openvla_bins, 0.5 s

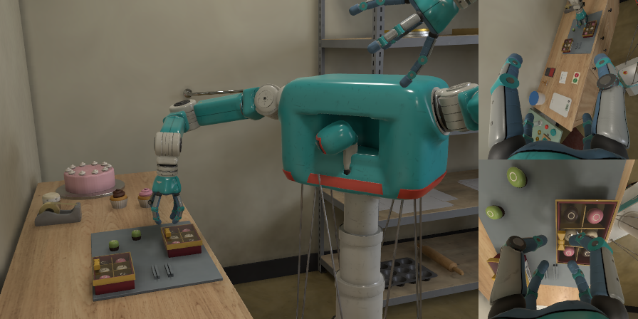R -211 167 1479, -5 98 17, 87 13 -48, 49, tips 0 -31 123, 30 0 123, 0 31 123, -31 0 123. L 236 -190 857, -73 52 45, 38 -23 89, 126, tips 0 73 123, 73 0 123, 0 -73 123, -73 0 123. Base. Camera 601, -3 -97 -23

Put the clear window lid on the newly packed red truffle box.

120 80 114 97 117 185 101 128 128 128 128 128 128 128 128 128 128 128 128 128 128 128 128 128 128 255 128 128 128 128 128 128 128 128 128 128 128 128 128 128 128
